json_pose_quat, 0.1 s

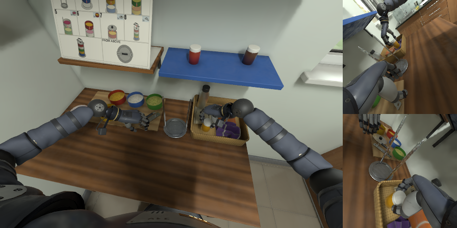R 539 -116 124, 0 1 -100, 67 75 0, 38, tips 15 16 124, 23 68 125, 6 70 125, -10 43 56, -22 42 51. L 458 219 113, 6 -17 -98, -29 94 -18, 40, tips 15 -20 125, 21 -75 125, 4 -75 125, -13 -75 122, -28 -77 109. Base. Head 8 52. Camera 125 11 697, 61 9 -79, 14 -99 0
{"right": {"position": [0.539, -0.116, 0.124], "rotation": [0.002, -0.356, -0.934, -0.002], "gripper": 0.038, "thumb": [0.015, 0.016, 0.124], "index": [0.023, 0.068, 0.125], "middle": [0.006, 0.070, 0.125], "ring": [-0.010, 0.043, 0.056], "little": [-0.022, 0.042, 0.051]}, "left": {"position": [0.458, 0.219, 0.113], "rotation": [0.015, -0.149, 0.985, -0.088], "gripper": 0.040, "thumb": [0.015, -0.020, 0.125], "index": [0.021, -0.075, 0.125], "middle": [0.004, -0.075, 0.125], "ring": [-0.013, -0.075, 0.122], "little": [-0.028, -0.077, 0.109]}, "base": [0.000, 0.000, 0.000], "head": [0.140, 0.908]}

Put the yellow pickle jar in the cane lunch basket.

{"right": {"position": [0.539, -0.117, 0.107], "rotation": [0.001, -0.356, -0.934, -0.003], "gripper": 0.023, "thumb": [0.016, 0.044, 0.118], "index": [0.022, 0.056, 0.121], "middle": [0.005, 0.058, 0.121], "ring": [-0.011, 0.044, 0.055], "little": [-0.021, 0.041, 0.052]}, "left": {"position": [0.458, 0.218, 0.113]}, "head": [0.142, 0.908]}
